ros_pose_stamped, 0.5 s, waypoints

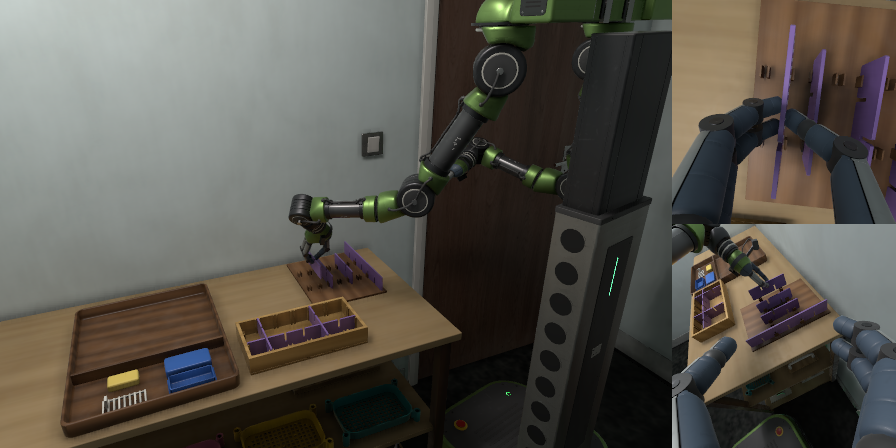R 434 85 1081, 38 79 -48, 84 -51 -19, 90, tips 0 -54 145, 12 53 147, -12 53 147. L 546 486 880, 38 -2 -92, -19 -98 -6, 0, tips 0 7 145, 12 -9 147, -12 -9 146. Base. Camera -676 1205 1592, 77 -51 -39, -56 -83 -2
right_pose: {position: {x: 0.4335, y: 0.0849, z: 1.0808}, orientation: {x: -0.774, y: -0.377, z: -0.398, w: 0.318}}
right_gripper: {position: 0.0897}
right_thumb: {thumb_x: 0.0000, thumb_y: -0.0540, thumb_z: 0.1452}
right_index: {index_x: 0.0115, index_y: 0.0528, index_z: 0.1467}
right_middle: {middle_x: -0.0115, middle_y: 0.0528, middle_z: 0.1469}
left_pose: {position: {x: 0.5456, y: 0.4860, z: 0.8800}, orientation: {x: -0.975, y: 0.100, z: -0.196, w: 0.008}}
left_gripper: {position: 0.0000}
left_thumb: {thumb_x: 0.0000, thumb_y: 0.0072, thumb_z: 0.1451}
left_index: {index_x: 0.0115, index_y: -0.0086, index_z: 0.1466}
left_middle: {middle_x: -0.0115, middle_y: -0.0085, middle_z: 0.1461}
base: {forward: 0.0000, left: 0.0000, turn_left: 0.000}

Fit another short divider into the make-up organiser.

right_pose: {position: {x: 0.4332, y: 0.0847, z: 1.0809}, orientation: {x: -0.774, y: -0.377, z: -0.398, w: 0.318}}
right_gripper: {position: 0.0903}
right_thumb: {thumb_x: 0.0000, thumb_y: -0.0543, thumb_z: 0.1452}
right_index: {index_x: 0.0115, index_y: 0.0526, index_z: 0.1465}
right_middle: {middle_x: -0.0115, middle_y: 0.0525, middle_z: 0.1469}
left_pose: {position: {x: 0.5269, y: 0.5262, z: 0.9372}, orientation: {x: -0.909, y: 0.258, z: -0.288, w: 0.152}}
left_thumb: {thumb_x: 0.0000, thumb_y: -0.0112, thumb_z: 0.1352}
left_index: {index_x: 0.0115, index_y: 0.0068, index_z: 0.1399}
left_middle: {middle_x: -0.0115, middle_y: 0.0048, middle_z: 0.1399}
base: {forward: -0.0002, left: 0.0001, turn_left: 0.000}
